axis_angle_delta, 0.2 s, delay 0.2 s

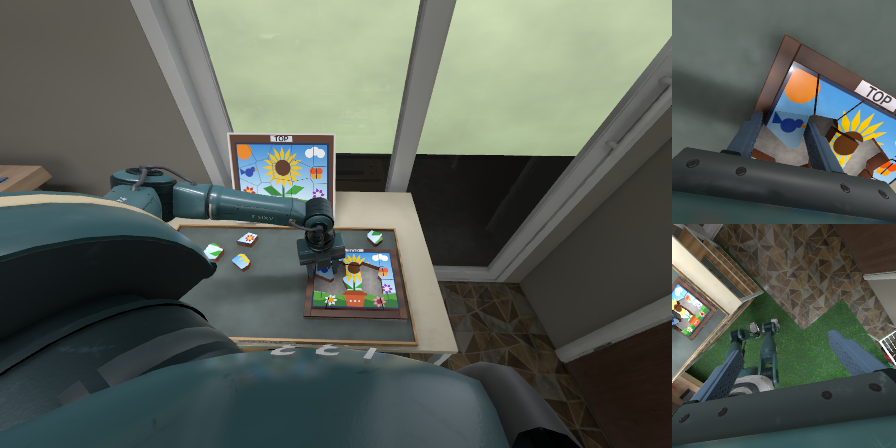R 362 -316 1281, 0 0 -100, 0 -100 0, 110. L 388 265 811, 1 0 -100, 68 -73 1, 54. Base. Head 32 46. Camera 98 43 1369, 59 37 -72, 53 -85 0

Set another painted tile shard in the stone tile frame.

right position: 0.0 0.0 0.0
left position: 0.0 0.0 1.0; gripper: 5.4
base: 0.0 0.0 0.0
head: -0.1 -0.1
